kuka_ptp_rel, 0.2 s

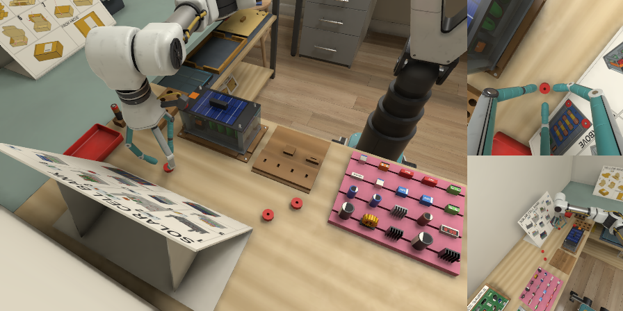R joints 72 64 -56 88 79 -102 15, 599 -513 867, 0 0 -100, 100 9 -1, 36, tips 0 -25 200, 21 12 200, -22 12 200. Torso joints 272. Base. Camera 872 -144 1409, -52 -32 -79, -45 89 -7

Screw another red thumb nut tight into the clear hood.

PTP_REL {A1 -1.91, A2 0.15, A3 -0.86, A4 -0.08, A5 -0.52, A6 2.64, A7 -9.21}
GRIP(36.7)
